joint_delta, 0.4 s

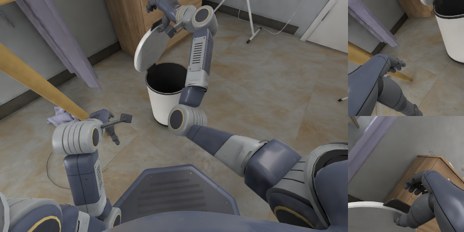R joints -29 66 41 68 22 -61 -53, 726 -1 604, 58 45 -67, 54 41 74, 60, tips 15 10 125, 21 85 126, 4 85 125, -12 86 122, -27 88 109. L joints -7 3 -3 139 -15 -103 20, 374 195 391, 8 -4 -100, -95 -30 -6, 96, tips 15 12 123, 21 -106 124, 4 -106 125, -13 -107 122, -28 -104 102. Torso joints 22. Camera 101 -7 869, 53 -6 -84, -11 -99 0

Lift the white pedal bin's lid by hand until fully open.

R521584474310489608483499t501500499i500501500m500500500r500500500 L500499500500500501500500
